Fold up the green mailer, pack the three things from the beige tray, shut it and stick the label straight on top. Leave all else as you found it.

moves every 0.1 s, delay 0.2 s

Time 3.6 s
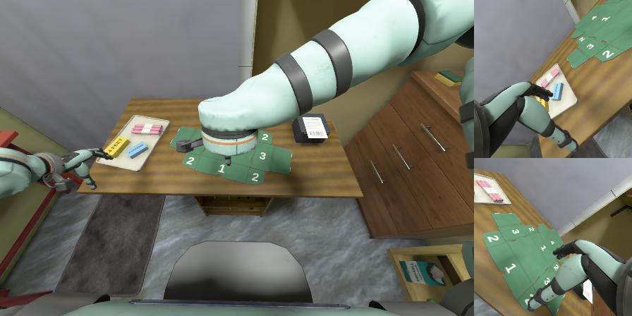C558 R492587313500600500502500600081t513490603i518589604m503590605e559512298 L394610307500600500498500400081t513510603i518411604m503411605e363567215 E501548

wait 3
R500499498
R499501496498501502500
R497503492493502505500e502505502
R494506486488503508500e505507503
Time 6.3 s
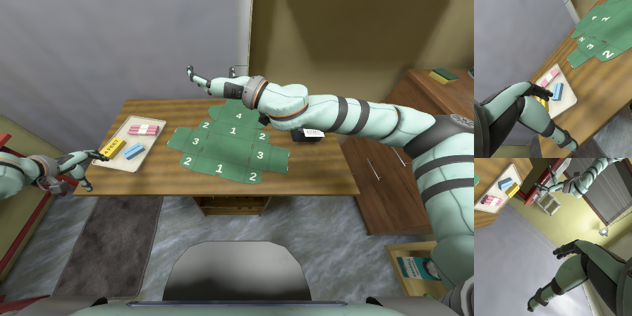C558 R487560347471510595406479473081t513490603i518589604m503590605e593564295 L393610306501600500499500400081t513510603i518411604m503411605e363567214 E500548

R561559498455532508500e515518483
R555552487460529506500e513515484
R548544479465526503500e511512485
R541537475469522501500e510510487
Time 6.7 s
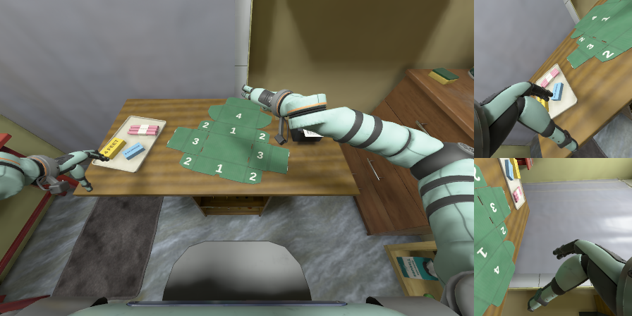C558 R518589354508574567417468546081t513490603i518589604m503590605e601573287 L393610306500600500499500400081t513510603i518411604m503411605e363567214 E500548

R534529474474517500500e508508488
R528523475478514499500e507506490
R523516479483511499500e505504492
R517511483487508499500e504504494
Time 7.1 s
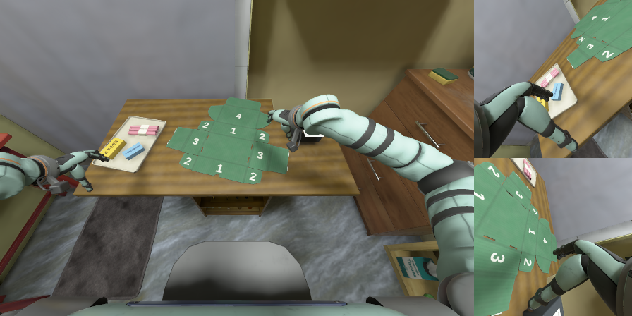C558 R534606344519595526437492578081t513490603i518589604m503590605e606578280 L393610306500600500499500400081t513510603i518411604m503411605e363567214 E500548

R511506488491505499500e502502497
R505502493496503499500e501501499
R502499497499501500500
hold
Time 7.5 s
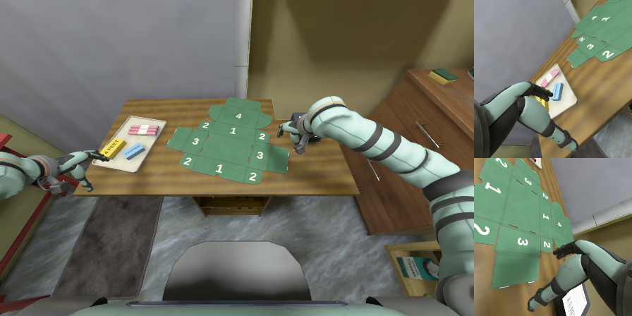C558 R544613334522598498450513586081t513490603i518589604m503590605e608580277 L393610306500600500499500400081t513510603i518411604m503411605e363567214 E500548

hold
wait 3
R501498498
hold
hold
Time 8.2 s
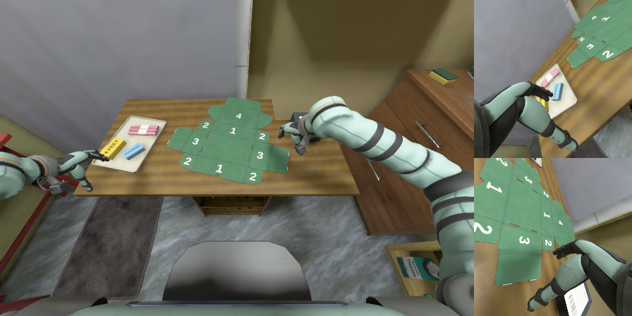C558 R544613334522598497451514586081t513490603i518589604m503590605e609580277 L393610306500600500499500400081t513510603i518411604m503411605e363567214 E500548

R500504511 L513501516500507501500t500499500i500501500m500501500
R500511524 L526504532500513503500t500494501i500506501m500507500e494492547
R500514529 L530504539499515504500t500488501i500511501m500512500e497497554
R501512526500500500500 L530503539499516504500t500485501i500514501m500512500e503509553
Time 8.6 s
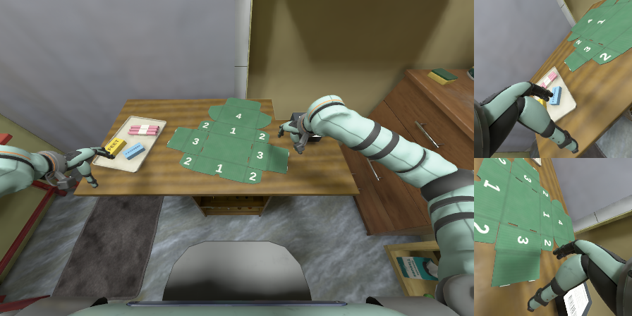C558 R544615337522598497451514586081t513490603i518589604m503590605e608580278 L397611311499600500492500400081t513509604i518412605m503411605e362566219 E500548

R501506514 L530503537500516504500t500488500i500512500m500512500
R501501502 L531503537500516503500t500492500i500504500m500503500
L531503538500516503500t500499500i500499500m500501500
L532503538500516503500t500496500i500502500m500502500
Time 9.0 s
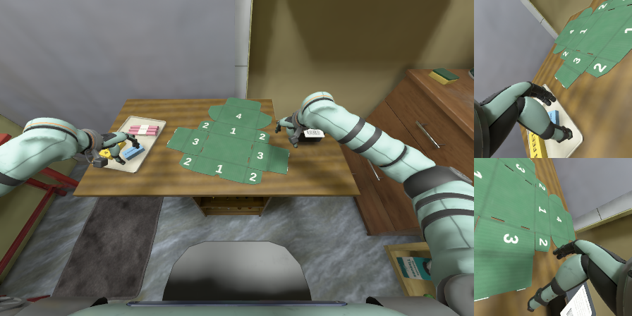C558 R544620345522598496451514586081t513490603i518589604m503590605e603583280 L409614327492600499469496405054t513494605i518428606m504426605e364569241 E500548

L533503539500516503500t501484498i500511499m500506499
L532503540500516504500t500499500i500501500m500502500
L532504540501516504500i500498500m500501500
R500498499 L532503539501516504500i500496500
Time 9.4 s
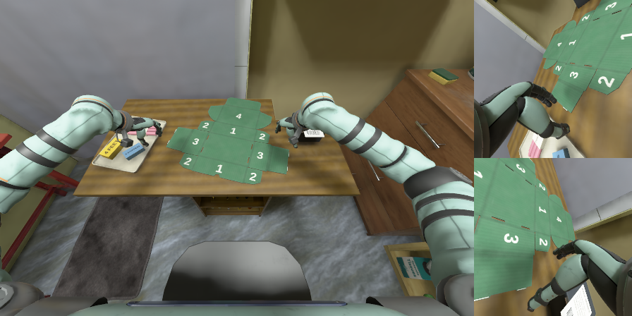C558 R544620346522598497451514586081t513490603i518589604m503590605e603583280 L423616345487599500447493415040t513484604i518433605m504430605e373578263 E500548

L532503539500516504500t500504500
L532504539500516503500
L533504540500516503500
L531503537500515504500
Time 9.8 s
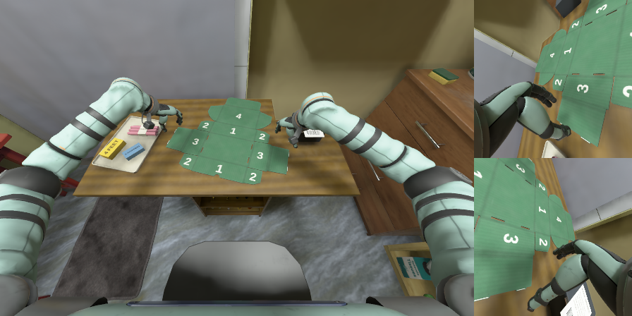C558 R544620345522598497451514586081t513490603i518589604m503590605e603583280 L436619363482598503429489431049t513491605i518429605m504429605e389581281 E500548

L519501522501509503500
L507499506
L501498499501501500500
hold
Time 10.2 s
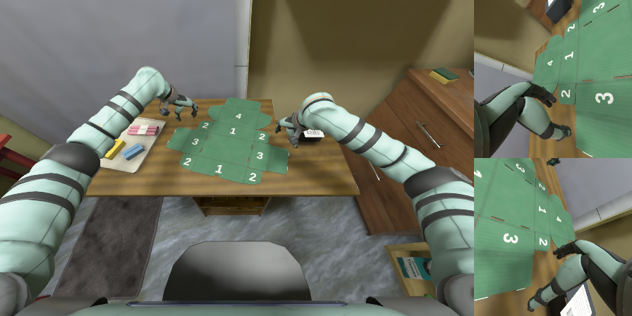C558 R544620345522598497451514586081t513490603i518589604m503590605e602583280 L446620375478597506419485444050t513492605i518429605m504429605e406579294 E500548

hold
hold
hold
L500497498
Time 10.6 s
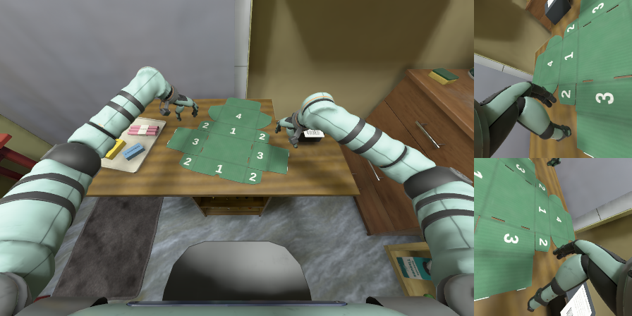C558 R544620345522598497451514586081t513490603i518589604m503590605e603583280 L446620376478597506418486444050t513492605i518429605m504429605e407579295 E500548

L500496497
hold
hold
hold
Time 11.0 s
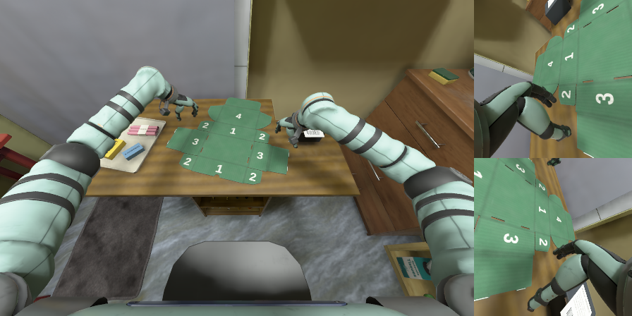C558 R544620345522598497451514586081t513490603i518589604m503590605e603583280 L446620375478597506418486444050t513492605i518429605m504429605e406579295 E500548

R497519502 L497519502
R494538505 L494538505
R495538505 L494538505
R496529503 L496529503
R498520500 L498520500
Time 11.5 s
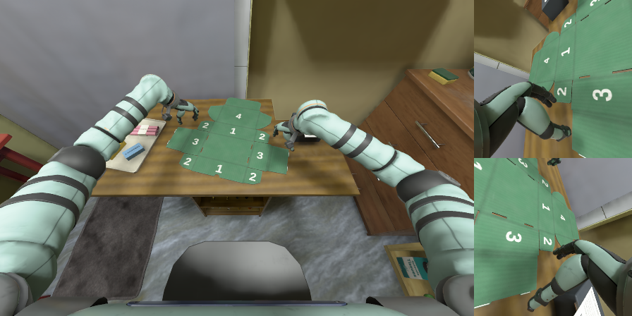C558 R543628347522598496451514586081t513490603i518589604m503590605e600588280 L445629377479597506418486444050t513492605i518429605m504429605e409582295 E500548

R499512499 L500512498
R500506499 L500505498
hold
hold
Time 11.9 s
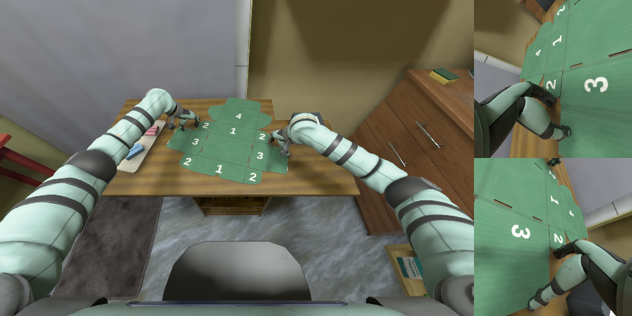C558 R542639348522598496451514586081t513490603i518589604m503590605e597592278 L444639378479598506418486444050t513492605i518430605m504429605e413585294 E500548

hold
R500499491 L498500488500502500500
R500499483499498500500 L496500476500504500500
R501499479499496499500 L495500469499506501500
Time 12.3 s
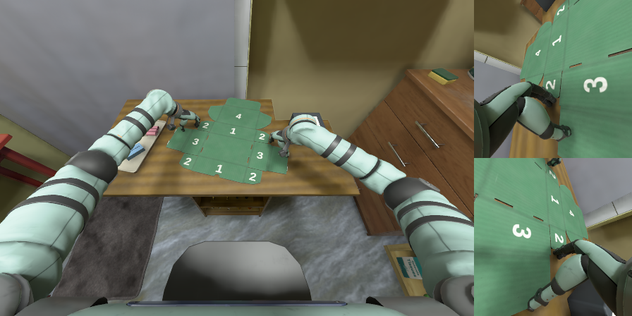C558 R542639348521598497451513586081t513490603i518589604m503590605e597593278 L444639378479598507418486444050t513492605i517430605m504429605e413586295 E500548

R502499479500495499500m501498501 L496501466499507501500i502502500
R503499480499495500500 L498501465499508500500i502504501
R503499480499495500500m501497501 L498501465499509500500i503505501
R504499481499495500500 L498501465499509501500i503506501
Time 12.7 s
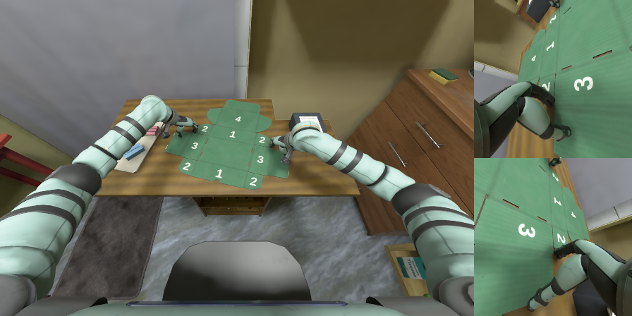C558 R542639340522598499447513584081t513490603i517590604m503591605e601593273 L443639367480597509414487450052t513492605i516426605m504429605e402590286 E500548

R503499481499495500500i501499501 L498501465498509501500i503506500
R503499480499495500500 L498501465498509501500i503506500
R503499480499495499500i501498501m501498500 L498501465498509501500i503505500
R503499481499495499500 L498501465498509501500i503505500e486503481
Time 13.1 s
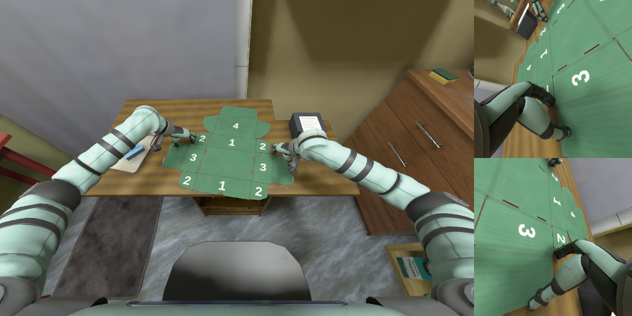C558 R543639332522598500441513580081t513490603i517590604m503590605e606593269 L442639353481597512409487461051t513492605i516428605m504429605e392592277 E500548

R503500481499495500500 L498501465499509501500
R502500480499495500500i501497501m500501500 L499501465499509500500
R502499480499495499500 L499501465499508500500
R502500484499496499500i502494502m499502500 L499501471499507501500i502501500
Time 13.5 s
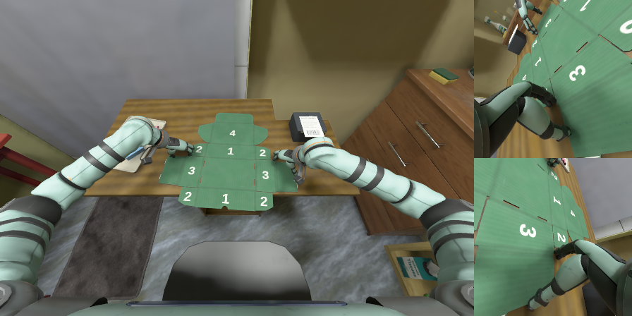C558 R544639324522598502435513575081t513490603i517592603m504588605e611591264 L441639338482597514405487473049t513492605i518431605m504429605e385592268 E500548

R501500488499497500500 L499501479498505501500
R501500493i502493503 L499501488498503501500i502500500
Ri502493503 Li502500501
Ri502492503 Li502500501
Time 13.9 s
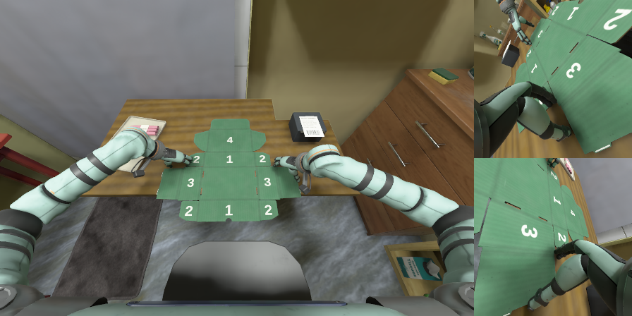C558 R545639318521598503431513571081t513490603i517592603m504590606e613590261 L441639327484597516402487482049t513492605i518432605m504429605e380591262 E500548

Ri502492503 Li502499501
R500498498i502492503 L500501497
R499492498i502492503
R494487498 L500501497i503498500
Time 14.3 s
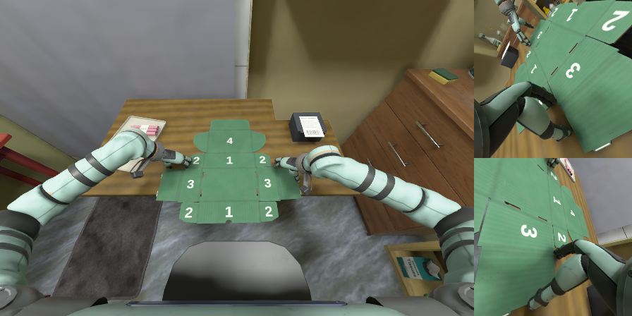C558 R545639318521598503431513571081t513490603i518591604m503590606e614590260 L441639327484598515402487483049t513492605i518431606m504429605e380591262 E500548

R478490494501500501500i499500500
R462496488502500503500i499504499 L500500497i503497500
R456498486502501503500i499505498 L500493497
R454498486501501504500 L499487498499501500500i503497500
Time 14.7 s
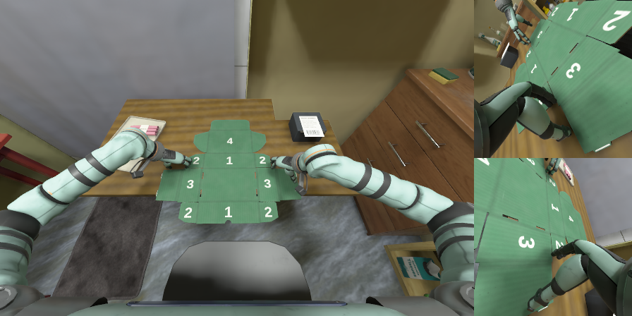C558 R538635316520598503431512571081t513490603i519584606m503590606e611591263 L441639327484598515402487483049t513492605i518431605m504429605e379591262 E500548

R455499485501500504500 L494488502495499496500i500498500
R456499485502500504500 L490493505490497492500i498500500
R456499486502501504500i500504499 L488495507488497490500
R455499486502501504500 L488495507488497490500
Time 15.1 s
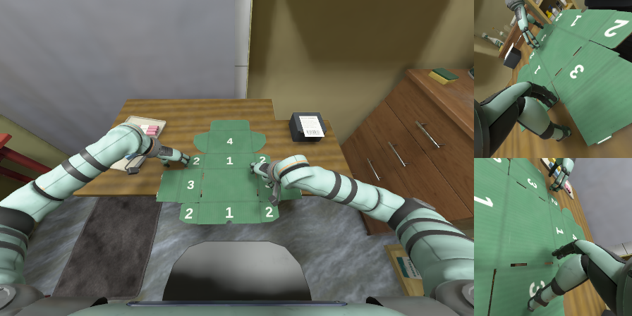C558 R518635310515599505431507572081t513490603i518585605m503590606e599601268 L439635327488599509402490483051t513492605i520428606m504429605e379588263 E500548

R455499485502500504500 L490496506488496490500i499501500
R456499485502500504500 L492496506488496490500
R457499486501500504500 L493495505489496490500
R459500486501500504500 L494494505489496490500
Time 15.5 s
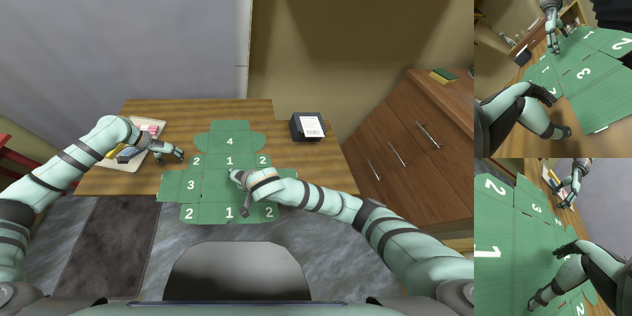C558 R497636304510599508431501573081t513490603i518588605m503590606e582610271 L435634330504599490402502478050t513492605i518429606m504429605e379587265 E500548

R467506488 L495495505488496490500
R478511492502500501500 L496495504488497490500
R489508494507498502500 L497495503489497490500
R498502494513496502500 L499494503489496490500
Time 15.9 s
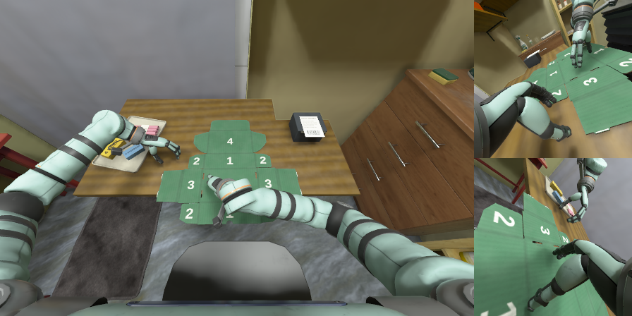C558 R481638300506599510432497573081t513490603i518588604m503590606e566615270 L433632332520594472405512471050t513492605i518429606m504429605e382587269 E500548

R501500494515496502500 L500494503488496490500
R501501494515495503500 L500494502488496490500
R501502494516495503500e512497501 L501494502488497490500e513506510
R501502494516496502500e510497502 L503494502488497490500e516509510
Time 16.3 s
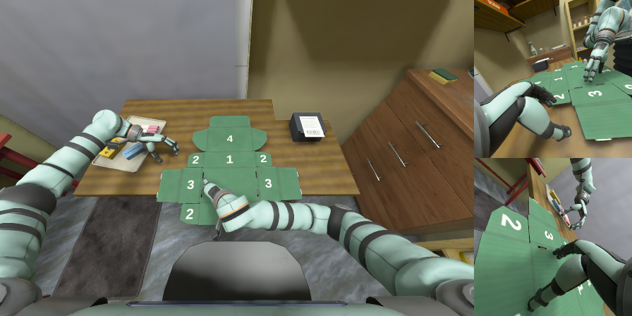C558 R478639298502596528428482567081t512489603i518588604m503590606e566616269 L432630333537583458410521463050t513492605i518429606m504429605e386587274 E500548

R501502495515495502500e509498501 L504494501488496491500e515509508
R501503495515495502500t501500500e509498500 L504493500488496491500e514509507
R501503495516495503500e508498500 L506492500489497490500e516511506
R502503496515496503500e507497501 L510492500489497490500e520514506
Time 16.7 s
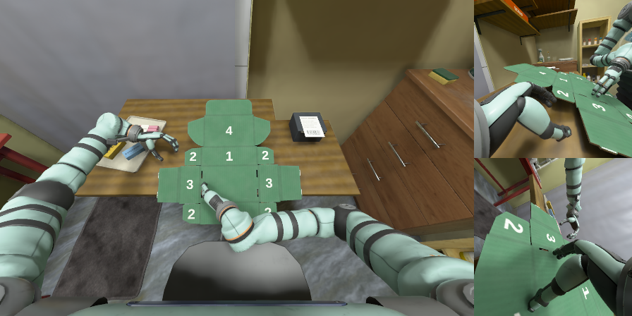C558 R478640297497587550424465556081t512489603i518588604m503590606e570615269 L434627334551567446416527453050t513492605i518429606m504429605e391590277 E500548

R502502497509497501500t502500500e504498501 L525496501491500492500e528516509
L541500503495504493500e537514514
L544501503497506493500e539510517
Rt502500500 L539500501497506493500e536505516
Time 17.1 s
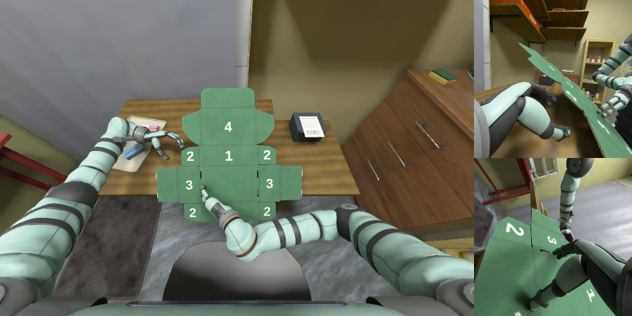C558 R478641296492577564423455545081t512490603i518588604m503590606e573615269 L442625335560550438420531448050t513492605i518429606m504429605e400596280 E500548

L532500499497505494500e530502514
L526499498498505495500e523499511
L519495494501502496500e510507498
R501498501499501500500 L513491492505498497500
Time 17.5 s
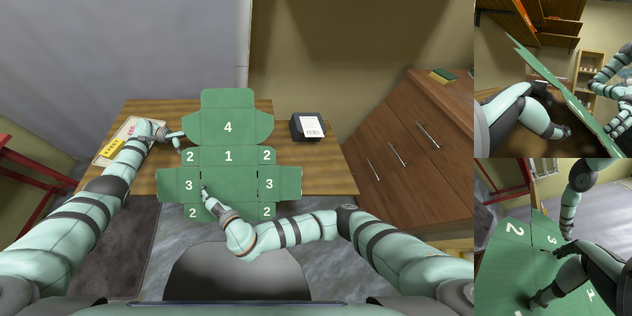C558 R477641296492577564423455545081t513490603i518588604m503590606e573615268 L458625335559541430419537454050t513492605i518429606m504429605e415600286 E500548

R504496504495504496500 L507493495511497498500
R506495507491506491500 L502498499515498498500
R504496506489506489500 L501503502515499499500
R501498504489507489500t499499500m500499500 L500507503513500500500
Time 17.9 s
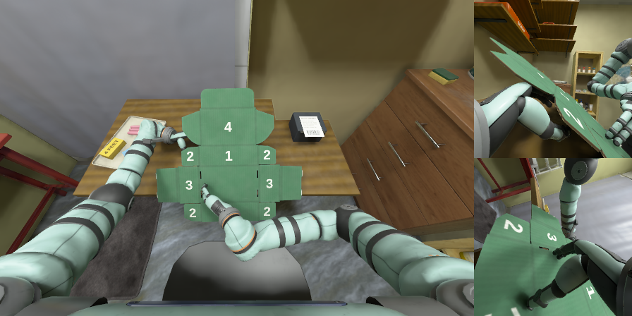C558 R479640297499580559423462550081t514490603i518588604m503590605e572615268 L463624333561546436422545457050t513492605i518429606m504429605e417604282 E500548

R499500504489508489500e475507495 L500508502513500500500
R498502504489508488500t499500500m498497501 L501508500513500500500
R498503504488508487500 L501509499513500500500
R498504504487508487500m498497502 L501510499513500501500
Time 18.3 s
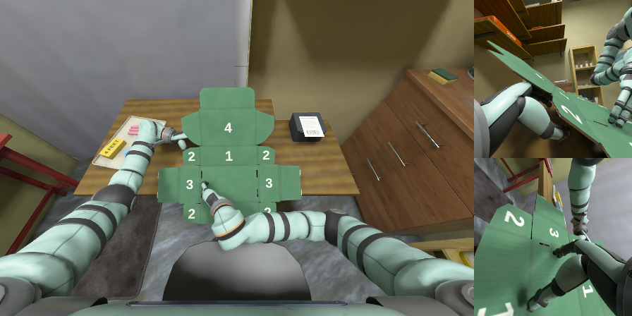C558 R479639298517588545424483562081t513489603i518589604m505592604e564618267 L463627335562557447422554467050t513492605i517429606m504429605e418605282 E500548

R498505503488508488500m499497501 L500510497513500501500
R498506503489508488500m500499500 L500509497512501500500i502500499
R500506503492505491500m501501500 L500505498508501500500
R502506502 Li502498500
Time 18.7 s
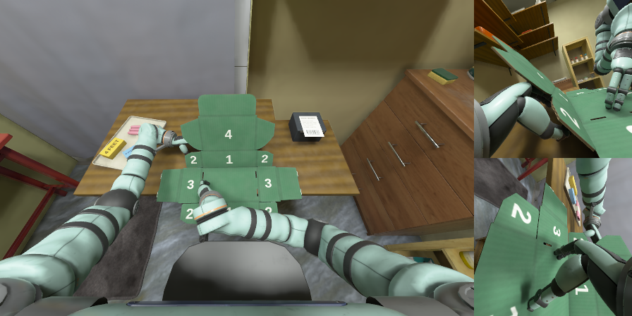C558 R478639298534590527429506570081t513489603i516590604m503589606e550621262 L462633335562567459422559478050t513492605i517430606m504429605e419608280 E500548

hold
R503507502498502497500i504499501
hold
L500498499501501500500t500503500i501497500m500497500
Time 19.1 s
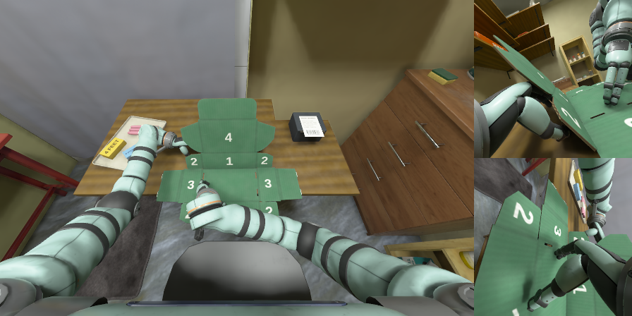C558 R477639298538590523431511572081t513489603i515590604m504590606e545621260 L463634335562568462422560481050t513492605i518429605m504429605e420609279 E500548

Ri505498501 L500498499504507501500t500508500i501490500m500492500
R503507502499501496500 L499497498507513503500t500514500i501483499m500486500
R503507501503498493500i506497501 L499497497509516503500t500516499i501481497m500484500
R504508500509495489500 L499496496510516504500i501484496
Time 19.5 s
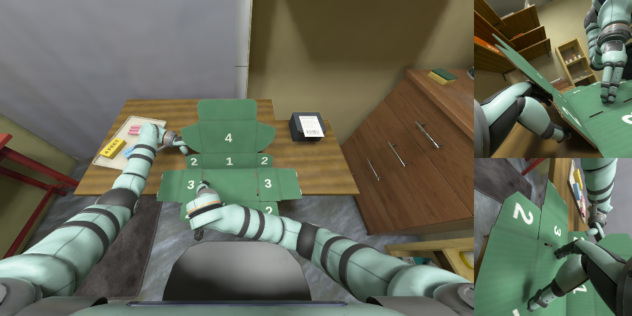C558 R477639298538590523431510572081t513489603i515590604m504590606e545621260 L462633335559571460421560489061t513497605i518424606m503424605e420607281 E500548

R504509498511494487500e502496509 L499494493510509508500i502486495
R503508498511494487500i507495502e501495509 L498493490511502511500i503490495
R503508498512494487500e500496507 L497492486512499512500i503494497
R503507497511495488500i508493503e500497506 L498492484512498513500i503498499
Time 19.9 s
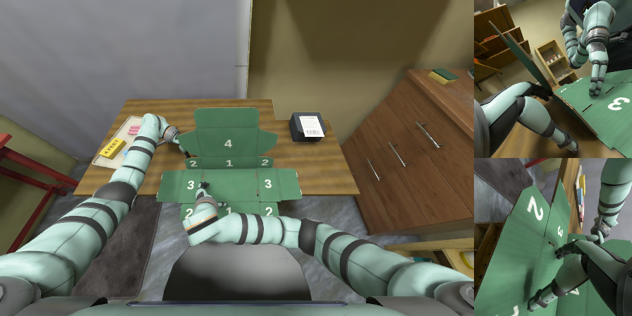C558 R478639298545579541427507568081t513489603i514592602m504590606e547620262 L461633332544582463415551511081t513510603i517407603m503410605e419604283 E500548

R503506498505497492500i508492504 L498493482511498514500i503503501
Ri509490504 L498495481510498514500i503506503e494513479
R502504499498499497500i509489504 L499497481511496514500i503509504
Ri510489504 L499498480511495513500i502512504
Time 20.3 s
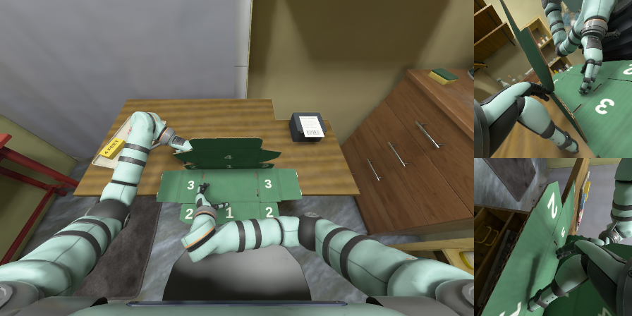C558 R479640297550567554424505564081t513489603i514593602m503590606e547619264 L459630326527594480406530516081t513511603i517405601m503410605e414611273 E500548

Ri510489504 L498500480512495512500i502512504
Ri511488504 L498502481513495511500i501511503
Ri511488504 L498504482514496509500i501510503
Ri512488504 L498507484513497508500i502510502e515515470
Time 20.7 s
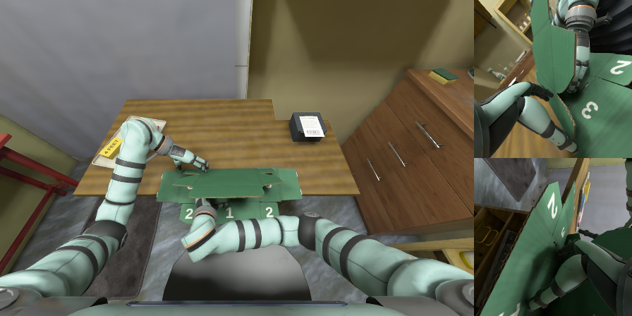C558 R479640298550567555423505564081t513489603i514591603m503590606e547619264 L457630318509600500401509511081t513511603i518414605m503410605e413617262 E500548

Ri512487504 L499512487507498506500i504511503e515512477
L500516491i506513503e511508486
Ri512486504 L500515495i508514504
Ri512486504 L500513498499503504500i510514504
